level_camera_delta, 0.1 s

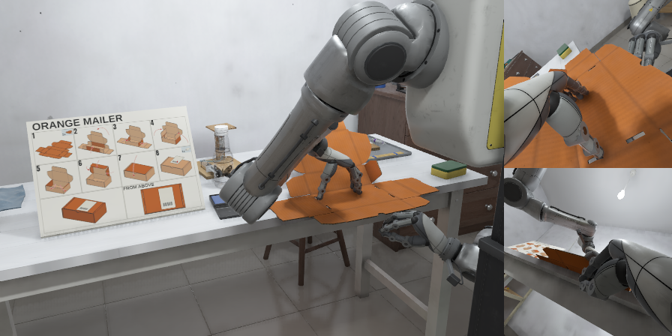R 337 562 1091, -84 26 48, -23 -97 13, 0, tips 18 45 133, 25 56 135, 7 54 135, -11 54 131. L 234 496 1210, 2 100 1, -94 3 -34, 102, tips 9 9 133, 25 -110 136, 7 -109 135, -11 -110 131. Base. Camera 1263, -1 32 95, 100 3 0

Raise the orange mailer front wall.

R503470492495500491501t500500500i500498499m500500500r500500500 L499509499498500502499t500498501i500500500m500498502 B500500500
